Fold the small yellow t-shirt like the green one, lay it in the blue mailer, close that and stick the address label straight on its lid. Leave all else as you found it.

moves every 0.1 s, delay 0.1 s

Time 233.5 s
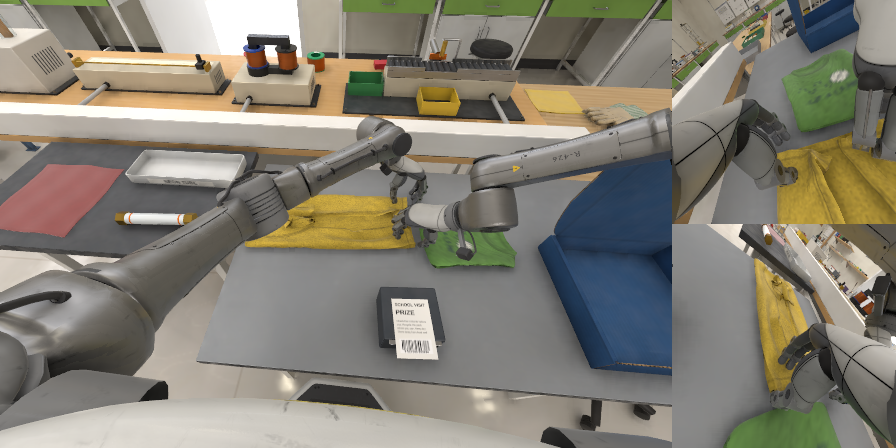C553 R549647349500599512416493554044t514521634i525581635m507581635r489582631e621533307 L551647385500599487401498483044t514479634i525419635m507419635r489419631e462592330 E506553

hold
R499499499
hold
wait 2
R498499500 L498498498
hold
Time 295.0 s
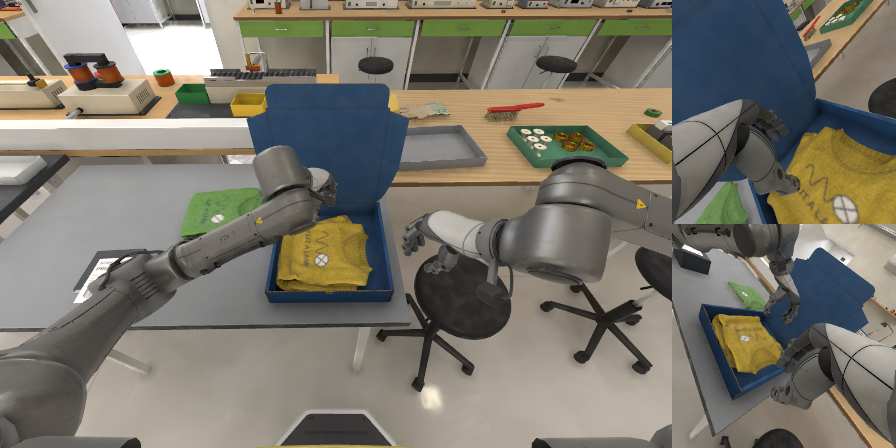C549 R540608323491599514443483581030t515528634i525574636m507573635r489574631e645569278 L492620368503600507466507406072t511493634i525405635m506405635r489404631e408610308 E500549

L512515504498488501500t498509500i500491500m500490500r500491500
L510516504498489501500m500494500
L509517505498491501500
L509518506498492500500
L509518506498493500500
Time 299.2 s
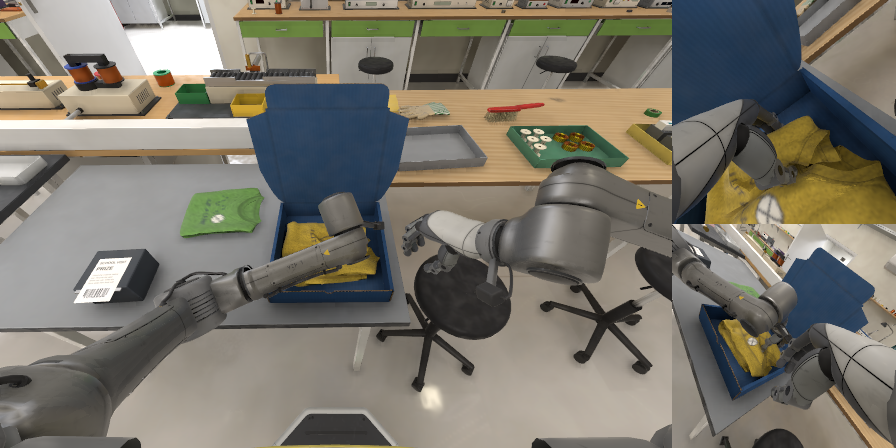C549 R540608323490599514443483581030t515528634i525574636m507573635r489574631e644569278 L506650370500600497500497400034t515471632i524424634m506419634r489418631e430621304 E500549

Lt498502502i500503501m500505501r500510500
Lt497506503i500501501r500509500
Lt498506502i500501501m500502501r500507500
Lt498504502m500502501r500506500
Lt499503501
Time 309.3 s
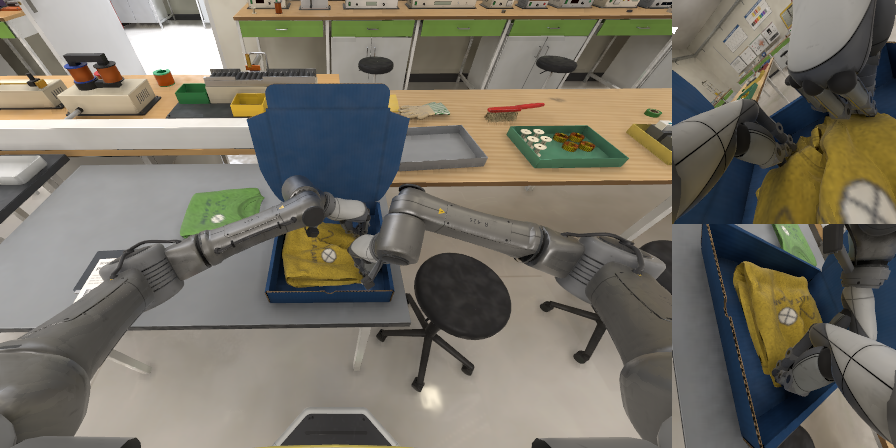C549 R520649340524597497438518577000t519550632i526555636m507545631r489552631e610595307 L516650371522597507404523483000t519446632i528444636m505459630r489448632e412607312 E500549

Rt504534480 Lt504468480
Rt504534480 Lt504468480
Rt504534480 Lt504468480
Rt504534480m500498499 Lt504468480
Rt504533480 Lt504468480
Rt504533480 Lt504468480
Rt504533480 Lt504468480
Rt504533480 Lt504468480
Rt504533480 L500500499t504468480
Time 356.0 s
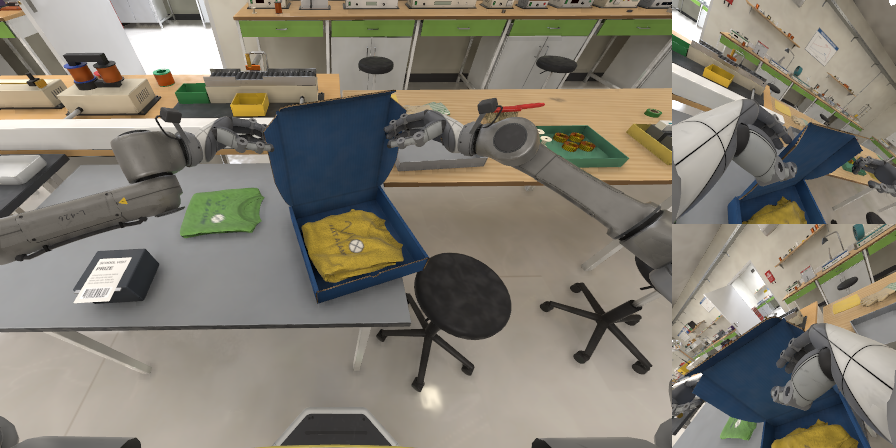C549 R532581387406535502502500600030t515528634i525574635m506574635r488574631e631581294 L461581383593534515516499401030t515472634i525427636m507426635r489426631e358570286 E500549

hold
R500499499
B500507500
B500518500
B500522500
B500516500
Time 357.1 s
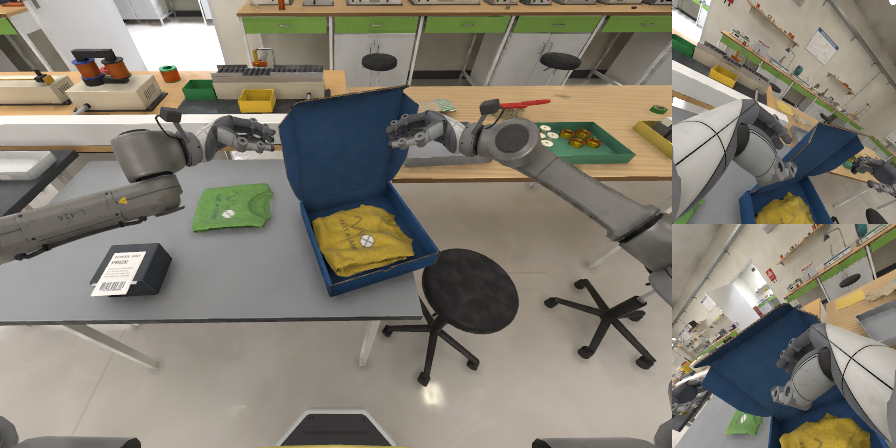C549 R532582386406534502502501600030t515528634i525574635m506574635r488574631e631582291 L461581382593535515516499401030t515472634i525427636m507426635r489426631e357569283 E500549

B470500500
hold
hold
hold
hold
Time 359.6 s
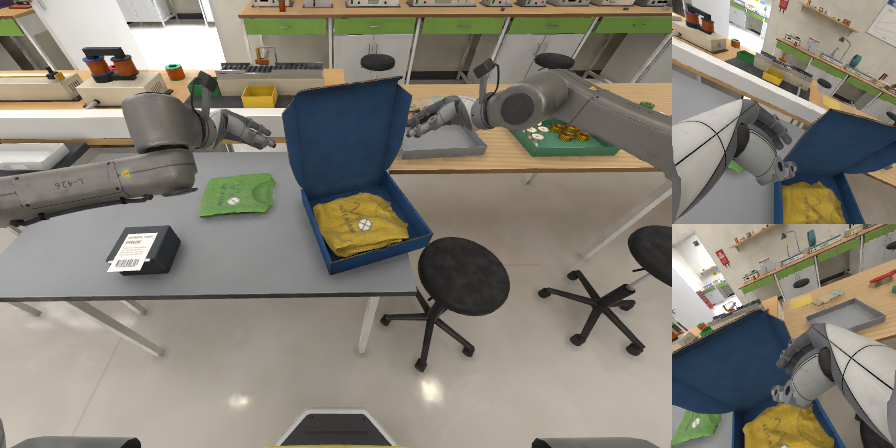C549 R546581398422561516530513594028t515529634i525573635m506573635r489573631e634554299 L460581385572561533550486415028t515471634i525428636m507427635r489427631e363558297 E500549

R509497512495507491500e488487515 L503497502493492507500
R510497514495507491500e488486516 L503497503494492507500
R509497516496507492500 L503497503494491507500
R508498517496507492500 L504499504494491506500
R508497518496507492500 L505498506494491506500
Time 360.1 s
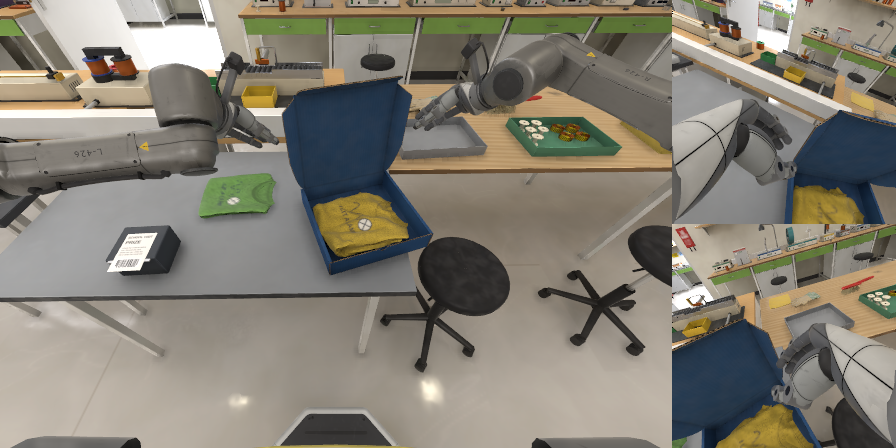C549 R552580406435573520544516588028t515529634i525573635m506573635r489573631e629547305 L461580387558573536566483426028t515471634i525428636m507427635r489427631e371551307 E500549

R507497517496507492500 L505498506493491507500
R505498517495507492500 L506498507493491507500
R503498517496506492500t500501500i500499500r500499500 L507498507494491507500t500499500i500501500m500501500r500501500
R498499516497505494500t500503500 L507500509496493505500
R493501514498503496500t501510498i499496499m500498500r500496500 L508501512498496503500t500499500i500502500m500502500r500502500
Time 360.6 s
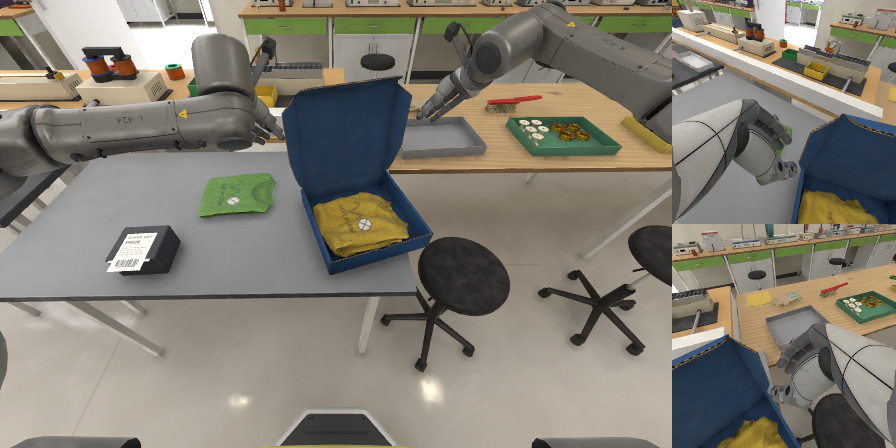C549 R556580416448583520557516581028t515529634i525573635m506573635r489573631e619542314 L464580391543583535579484441028t515471634i525428636m507427635r489427631e384546318 E500549

R487503513t500502500i500498500r500498500 L509503516i500501500m500501500r500503500
R482504512t500499500i500499500m500499500r500498500 L510505517t501492498i499505499m500502499
R483505511t500507498i500496499m500498499 L509504516500500500500t500499500i500502500m500501500r500501500
R486504510t500499501i500500501m500500501 L508503514t500498500i500502500r500501500
R490502507t500501500i500500501 L507502510t501489497i499506498m500504499
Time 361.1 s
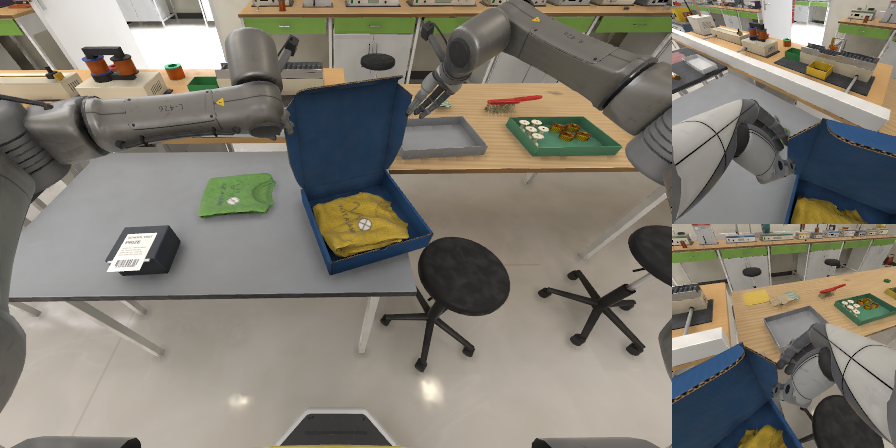C549 R550583424452585519559516579021t516533633i525570635m506571635r489570631e609543321 L468582400539585534582485444019t516466633i524432635m507430635r489430631e393547324 E500549

R492500504t500509498i500495499m500497500 L505501506t500501500i500499500m500501500
R496499502t500498501i500499500m500498500 L502500502t500497500i500502500m500501500
L500499500t499506502i501496501m500499501
hold
Rt500500501i500499500m500499500r500499500 Lt500501500i500501500m500501500r500502500
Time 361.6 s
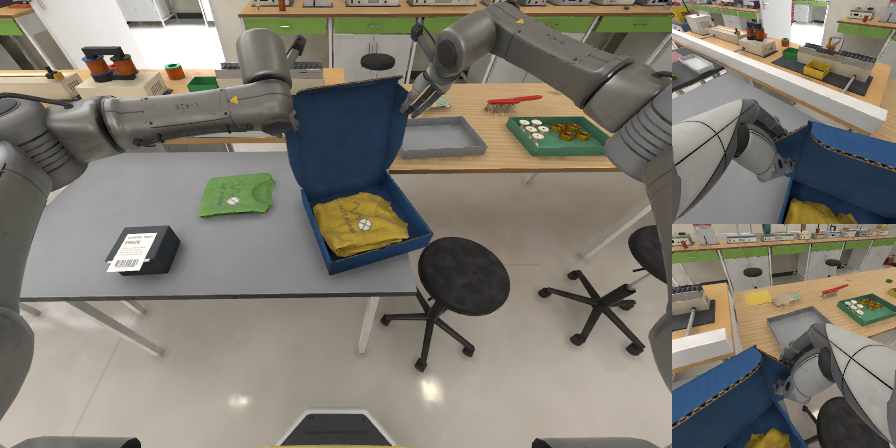C549 R546584427452585520559515579016t516536634i525568635m506569635r489570631e605543324 L471584404539585534582485444016t516465634i525433635m507431635r489431631e396548326 E500549

Rt501505500i500495500m500495500r500496500 Lt501497500i500504500m500505500r500505500
Rt501506500r500496500 Lt501496500
Rt501507500i500495500m500495500r500496500 Li500504500m500505500r500505500
Rt501505500i500494500m500495500r500496500 Lt500497500i500504500m500505500r500505500
Rt501505500m501495500r500496500 Lt500497500i500504500m500505500r500505500
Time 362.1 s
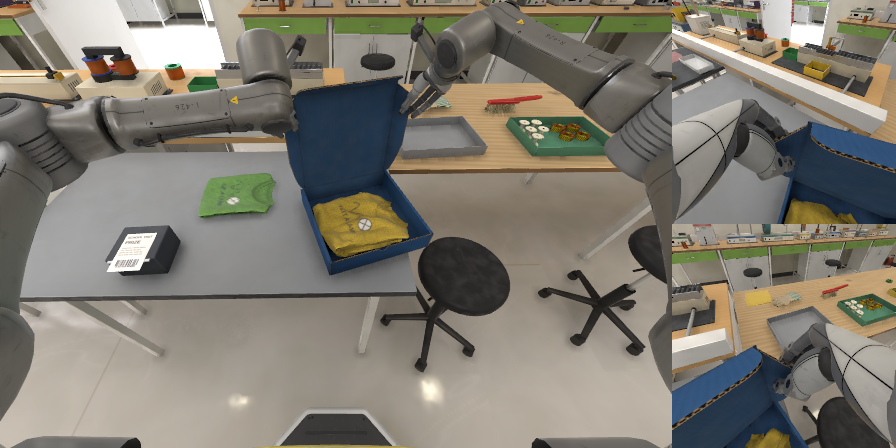C549 R546584427452585520559515579009t517539635i525563636m506564635r489566631e605543324 L471584404539585534582485444011t516463634i525436635m507436635r489436631e396548326 E500549

Rt501505500i500494500m501495500r500496500 Lt500497500i500504500m500505500r500505500
Rt500501500i500497500m500495500r500495500 Lt500497500i500504500m500500499r500505500
Rt501507497i499495498m500498499r500494500 Lt500497500i500505500r500504500
Rt502519492i498490495m499496497r500493500 Lt501497501i500505500r500500499
Rt504530486i497485493m499493496 Lt500501500i500501500r500501500
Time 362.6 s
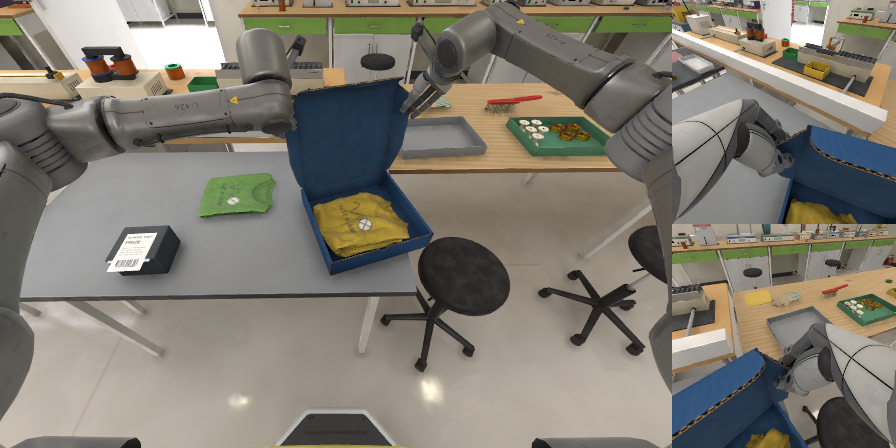C549 R547584427452585520560515579000t517542635i525558636m507559636r489559631e605543324 L471583404539585534582485444003t517459634i525442636m507439635r489443632e396548326 E500549

Rt504531485i497483492m499492495 Lt501489496i498506497m500503499r500502499
Rt503530485r500495498 Lt502478490i497512494m500507498
Rt503529486m500491496r500494497 Lt502478490r500503499
Rt503529486m500491496r500496498 Lt502480492
Rt503529486 Lt502481492r500503499
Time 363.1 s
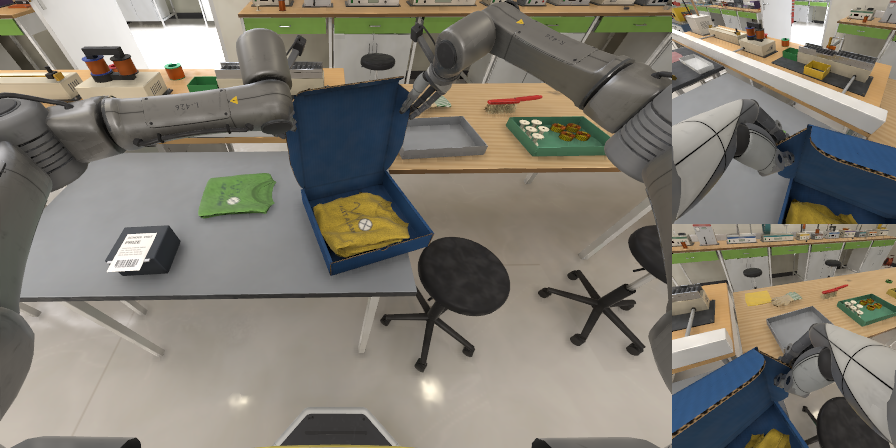C549 R546584427452585520560515579000t518545634i526558635m506560635r488552630e605543324 L471584404539585534582485444000t517457633i525443635m507442634r489443631e396548326 E500549

Rt503529486 Lt502481492m499504498
Rt503529486 Lt502481492r500503499
Rt503529486 Lt502481492
Rt503529486 Lt501481492
Rt503529486 Lt502479491i497512494r500503499
Rt503529486i495483492 Lt502476490i497514494m500505498r500504498
Rt503529486 Lt501479491i498512495m500504498
Rt503529486 Lt502476490i498514494m500505498
Rt503528486 Lt502474488i497516493m500506497
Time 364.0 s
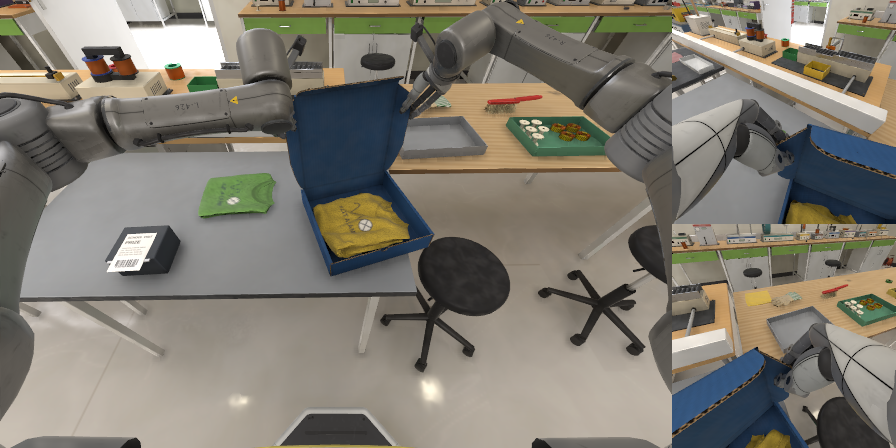C549 R546584427452585520560515579000t518545634i523558635m507560635r488550629e605543324 L471584404539585534582485444000t517457633i525443635m506442634r488445631e396548326 E500549

Rt503528486 Lt501477490i497514494m500505498r501502499
Rt503528486 Lt501481492i498512495m500504498
Rt503528486 Lt501478491i498513494m499505498
R499498498t503528486 Lt501480492i498512495m499504498r500502499
Rt502528487 Lt501481492
Rt502528487 Lt501479492
Rt502528487 Lt500481492
Rt502528487 Lt500481492
R499499497500501500500t502530485i499481491m499490495 L499499499t500480492
R499499496t502530485 L498499500500501500500t500479492
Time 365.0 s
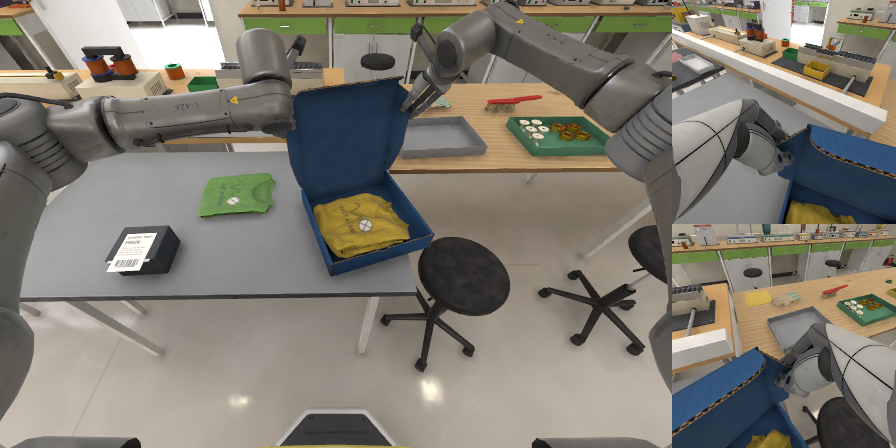C549 R546584427452585520560515579000t518545634i522558635m507560635r488550629e605543324 L471583404539585534582485444000t517457634i524443635m506442634r489444631e396548326 E500549

R498498495500502500500t502531485 L497499501t500479491
R498498494500503500500t502531484i503480491 L495499502500501499500t500479491
R498499493499504501500t501531485 L495499502500502499500t501476489i498514494m500506497
R497499492499504501500t501531485i501480491 L494499502500503499500t501473487i497516493m500507497
R496498492499504500500t501531484i497483492 L495499503500503499500t501470485i496518491m500508496r500503499
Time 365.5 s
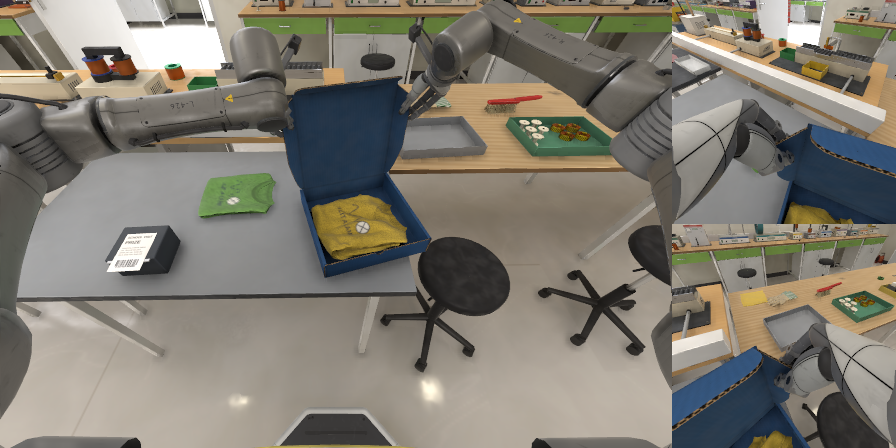C549 R546583424452585522564516575000t518545634i526558635m506559635r488550629e606542323 L469583405541585533580484442000t517457634i525443635m506442634r489444631e395548325 E500549

R496498492499504500500t501531484 L495499503500502499500t501471485e498498500
R495499492500504500500t501531484 L495499503500502499500t501471486i496518492
R495498492500503501500t501530485 L496498503500503499500t501470485i492514493
R495498492499503501500t501530485 L496498503500503499500t502469485
R495499492499504501500t501530485i496482492 L496499504500503499500t502470485i494515492
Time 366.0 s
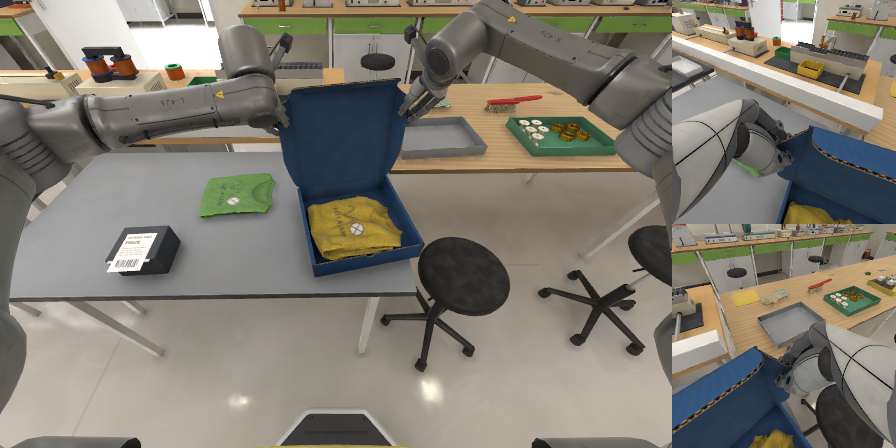C549 R544583421454585526569517570000t518545634i525558635m506559635r488550629e606541323 L466584407543585530577483438000t517457634i527444635m507442634r488444631e392548323 E500549

R495499492500504500500t501530485 L495499504t502470485i495516492
R495498492500504500500t500530485 L495499503500502499500t502470485i495517492
R495498492499503501500t500530485 L495499503500503499500t502470485
R495499492499503501500t500530485 L495499503t501471486i500518492
R495499492500504501500t500530485 L496499503500502499500t501470486
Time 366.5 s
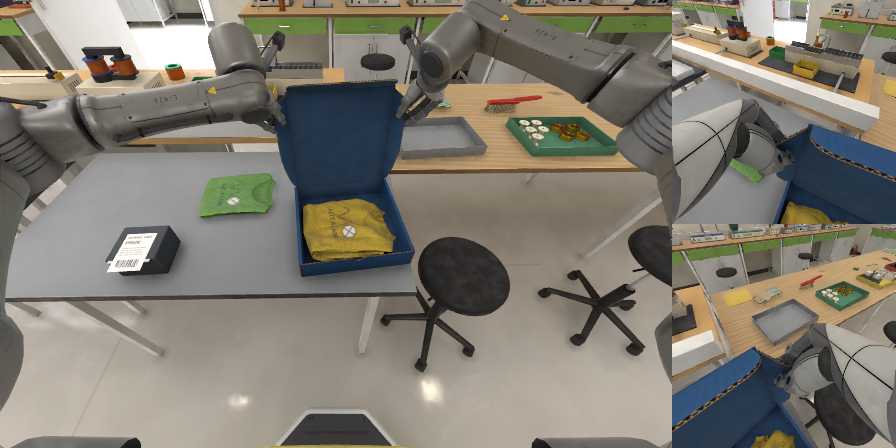C549 R542583418455585528574518564000t518545634i527558635m506559635r488550629e606540323 L464584410545585528573482434000t517457633i521443635m507443634r488444631e391548322 E500549

R495499492500504500500t500530485 L496499503500503499500t501471486
R495499493500503500500t500530485 L497498503500503499500t501470485i493515493
R494499492500503501500t500530485 L498498503500502499500t501469485i492513494
R494498492499503501500t500530485 L498499503500502499500t502469485
R495498494499503501500t500530485 L498499502500503499500t502470485i494516492
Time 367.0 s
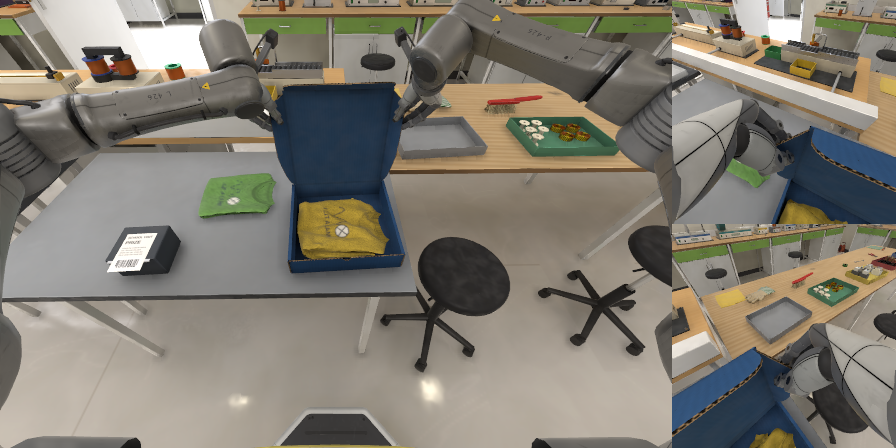C549 R540584414457584532579519558000t518545634i527558635m506559635r488550629e606539323 L461584412547585525570481431000t517457634i527444635m507442634r488444631e390548322 E500549

R495499495500502501500t500530485 L498499502t502470485
R496499495500501500500t500530485 L498499502500501500500t501470485
R497498496500501500500t500530485 Lt502470485
Rt500530485i495482491 Lt502469485
Rt500530485 Lt502469485
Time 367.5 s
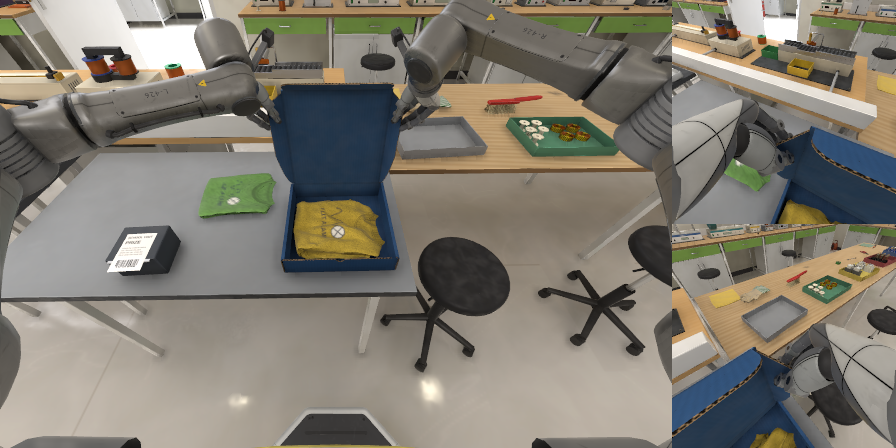C549 R539584413458585533582519555000t518545634i527558635m506559635r488550629e605538324 L460584414548585523569481430000t517457634i529445635m507442634r488444631e389548321 E500549

Rt500530485 Lt502469485
Rt501530485i491483492 Lt502469485r501504498
Rt501531485 Lt502469485i492516492
Rt501531485 Lt502469485
Rt501530485i492482491 Lt502470485r500503499
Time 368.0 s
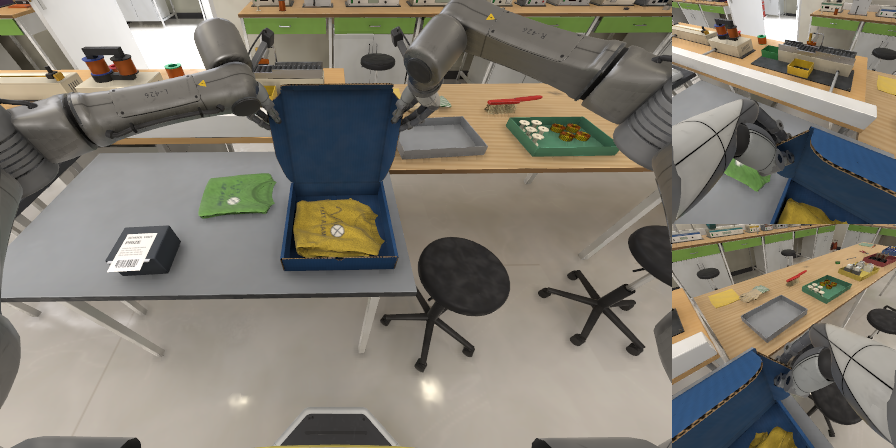C549 R539583413458585533582519555000t518545634i529557635m506559635r488550629e605538324 L460584414548585524568481430000t517457634i524444635m507442634r489444631e389548321 E500549

Rt501530485 Lt502470485i500517492
Rt501530485i493481491 Lt502470485
Rt501530485 Lt502470485
Rt501530485 Lt502470485
Rt501530485 Lt501470485
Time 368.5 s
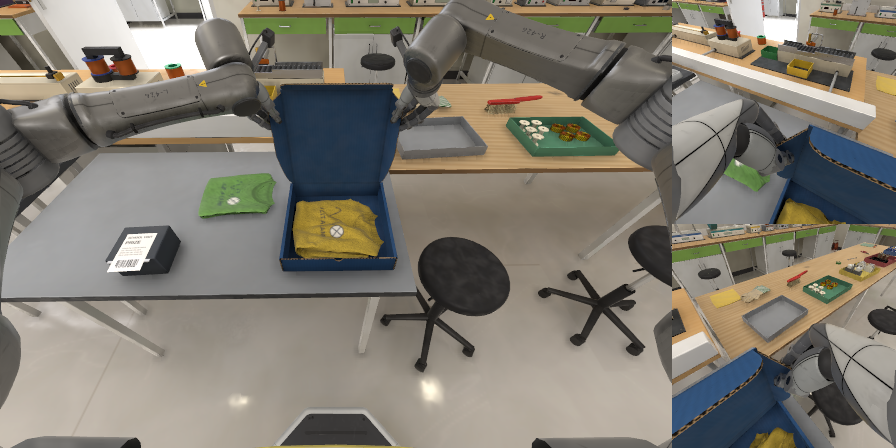C549 R539583413458584533581519555000t518545634i522558635m506559635r488550629e604538324 L460584414548585524568481430000t517457634i520444635m507443634r489444630e389548321 E500549

Rt501530485 Lt501470485
R500499498t501530485 L501499498t501470485
R499499496500501501500t501530485 L501499496500499499500t501470485
R499499494501502501500t500530485 L501499493501497499500t501470485
R499500492502503502500t500530485 L502500491502495498500t500470485
R498500490503504502500t500530485 L503501489502493498500t500470485m499508496
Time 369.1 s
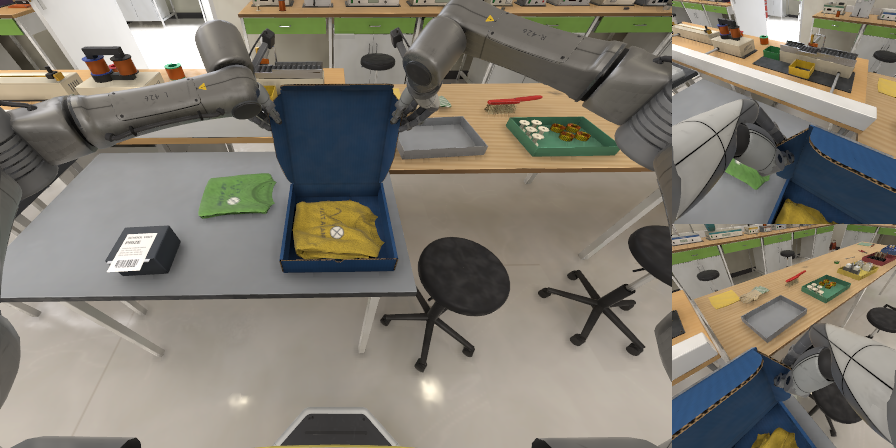C549 R538584411458584535582519554000t518545634i521558635m506559635r488550629e605538323 L461584412548584526570481431000t517457634i520443635m507443634r489444630e389548321 E500549

R498501488503504502500t500530485 L504501487502492498500t500470485i501518492
R498501488503505503500t499530485 L504502487503492498500t500470485
R497502487503505503500t499530485 L505503487503492497500t500470485i500517492e502505502
R496502487503505503500t499530485 L506503486503492497500t500470485i495514494
R496502488503505503500t499530485 L506503486503492497500t500469485i493512495
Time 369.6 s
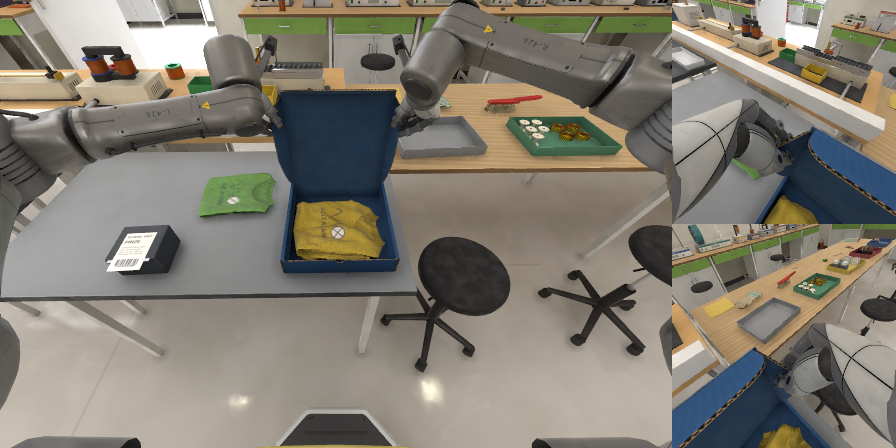C549 R538583406458579544586519547000t518545634i521559635m506559635r488550629e608538322 L462583407546580538579482442000t517457634i530445635m506443634r489444630e388550321 E500549

R496503489503505503500t498530485 L506503487503493497500t500469485
R495504488503504503500t498530485 L505505487503493496500t500470485i495516492
R495504487503504504500t498530485 L505506487503493496500t500470486i497517492
R494504487503505504500t498530485 L505506488503493496500t499470485r500502499
R494505488503505504500t497530485 L506506488503493496500t499470485
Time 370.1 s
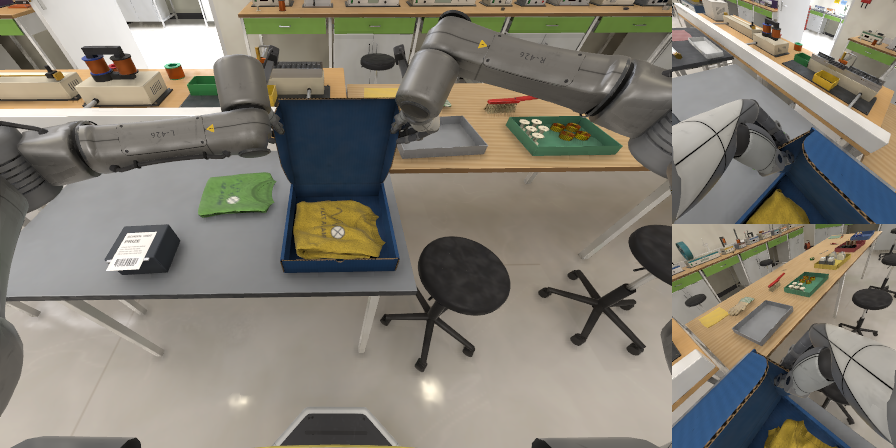C549 R537585400459574554590520539000t518545634i521559635m506559635r488550629e609540322 L463584401544575550586481453000t517457634i526443635m506442634r489444631e387554320 E500549

R494506488503504504500t497530486 L507507488504493496500t499470485i494514493
R494506488504504504500t497530486 L508507488504493496500t500470485i492513494
R493507488503504504500t497529486 L508508488504494495500t500470485r500502499
R493507489503503504500t496530486m500489495 L507508488504494495500t500471486i494516493e506520500
R493508488504502505500t496530486 L506509488504495495500t499471486i497518492m500510495e506523499
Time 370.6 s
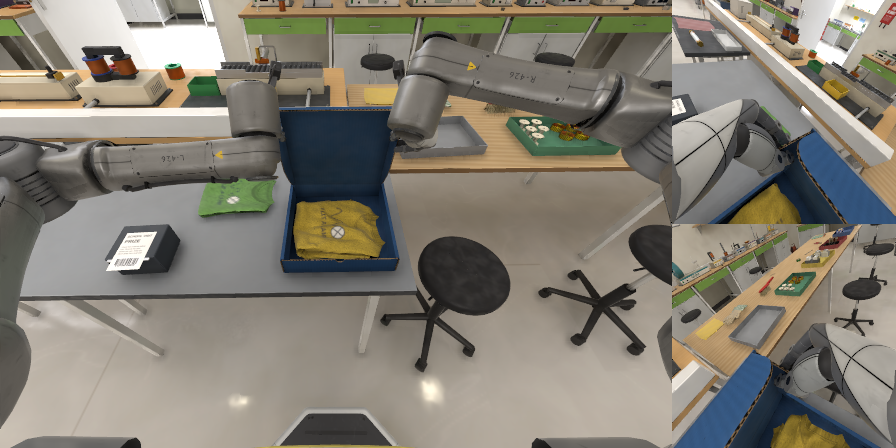C549 R536587395463567564592522531000t518545634i521559635m506560635r488550629e609542322 L465587395540567562591479464000t517456633i524442635m506441634r489443631e388560321 E500549

R493508488505502505500t496529486 L507510489505496495500t499471486i497519491e506526498
R493509488504502505500t496529486 L508511488505496494500t499471486e509537496
R492509489504502506500t495529486 L508510489505496494500t503470485i491516492m499508497e512544494
R492510489505501506500t495529486 L509510489505497494500t503470485i490515493e513544492
R492510489505501505500t495529486 L509511490506497494500t503470485e513542491
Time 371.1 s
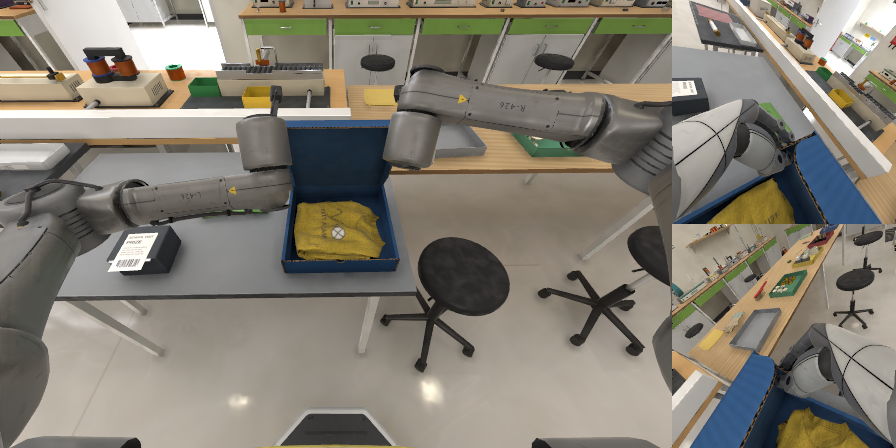C549 R535591389464558574593525526000t518545634i521560635m506561635r488550629e609547322 L466591389537558572593476472000t517456633i531443635m508440634r489441631e392576319 E500549

R492510490504500505500t495529486 L508511491505497495500t503471486i492518492e513537491
R492509491503500505500t494529486 L506511492504498495500t503471486i497520491e511530491
R492507493502499505500t494528486 L506509494503499495500t503471486e508524491
R492506496501498504500t494528486 L506507496502500496500t503471486e507519493
Rt494528486m499487494 Lt503472486i495521490m498511495
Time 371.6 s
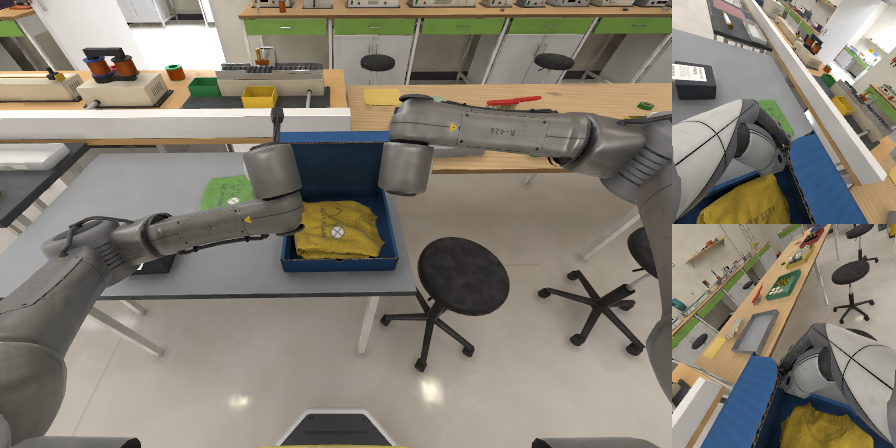C549 R535594385466550580593527523000t518545634i521560635m506562635r488550629e608552323 L467594384534551579593473477000t518455633i527441636m508438635r489440631e398593315 E500549

Rt494528487 L505502500t503472486
R494501498t493528487 Lt504472486i493522490
Rt493528487 Lt504471486i491522489
Rt493528487m500486494 Lt504471486m500512495
Rt493528487 Lt504472486
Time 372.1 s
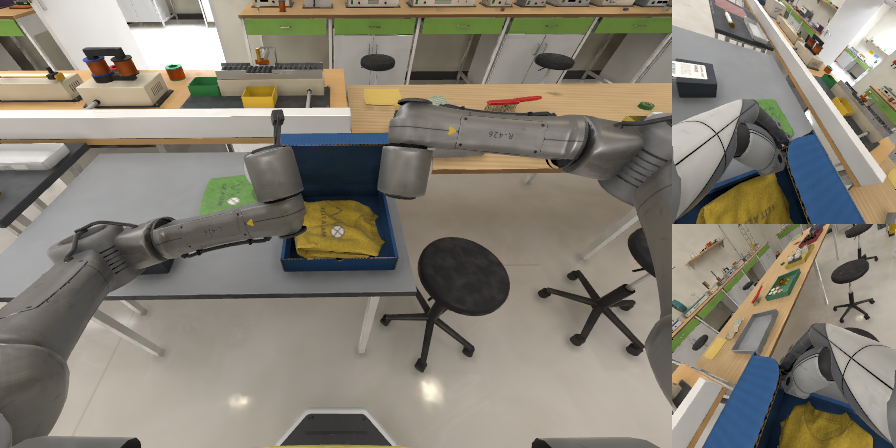C549 R534594384466549580593527523000t518545633i521560635m506562635r488550629e608552323 L467594384534550580593473477000t518455633i526440636m506438635r489440632e399595314 E500549

Rt492528487 Lt505472486
R494501498500497503500t492528487 L505502499500502497500
R493502497t492528487 L506503497501502497500e503511495
R493503495501498504500t492528487 L507504495502502496500e505516493
R492505492503498506500t492527487 L508506493503501495500t505472486i494525488e505517491
R492506490504498506500t492527487m499486493 L509508491504501494500e506520489
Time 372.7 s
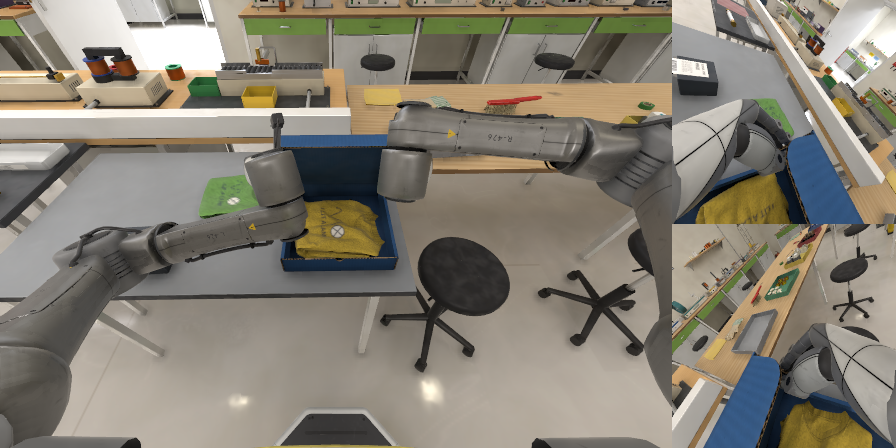C549 R534595383466548581593528522000t518545633i522560636m507562635r488550629e608553323 L467595383534548581593471478000t518455633i526440636m507438635r489439632e400598313 E500549

R492508489504498506500t492527487e500507500 L509509490505501494500t503472486i495521491m498512495e507524486
R492509489505498506500t504531485i500479491m499488495e499504500 L509510490506502494500t503472486e507526483
R492509489505497505500t504531485e500503500 L508510490506503495500t503472486i496522490e504523482
R493510489505496504500t504531485m500486495e500503500 L507511489505503495500t503472487e501521481
R494511489505496504500t503530485m500486494e500503500 L506512490505504496500t503472487e499520480
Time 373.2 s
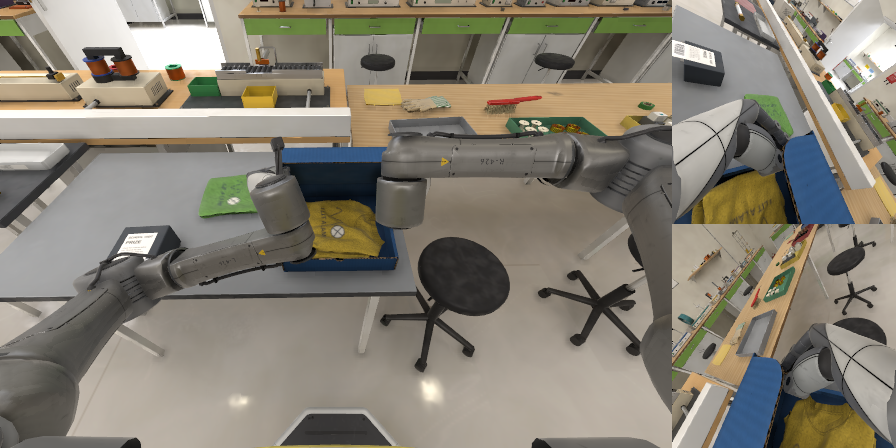C549 R534599378467537587592531522000t518546633i519562636m506564636r488550629e607556323 L468599378533537587593469478001t518455632i524438637m506436636r489439632e403610306 E500549

R494512490505496504500t503529485m500485494e499502500 L506512490506505497500t503472486e497519479
R493512490505495503500t503529486e497499502 L506512490506505497500t503472486e497519478
R492513490505495503500t503529486e491491506 L506513491506504497500t503472486e498518477
R492513490505495503500t502529486i502477490e482477511 L506513491506504497500t503472486e499518477
R492513490505495503500t503530485m499486494e473469514 L506513491506505497500t503472486e499519475
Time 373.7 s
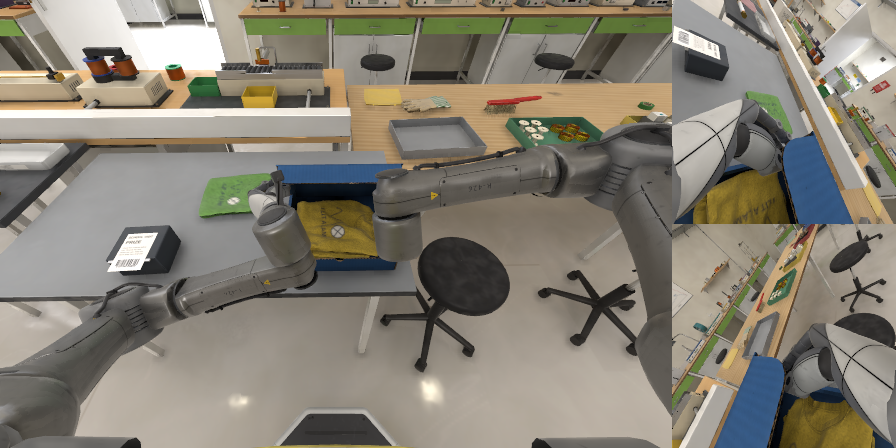C549 R534605373467527590592529525001t518547633i519562636m507564636r488550629e603555326 L468605373533528590592471475001t518455633i527439636m506436636r489438632e404620296 E500549

R493513491505495503500t503529485i499476490e467469514 L506513492506505497500t503473486e500519474
R494511493505495502500t503529485i490478491e465475513 L506512492505505498500t503473486e501517474
R494510494505496501500t503529486i488479492m498484494e466483511 L506511492505505498500t503473487e502516475
R494508495504496501500t503529486i490478491e471490508 L506510493504505498500t503473487e501514477
R495506496503496501500t503528485e480495505 L506508495503505498500t503473486i494522490e501510482
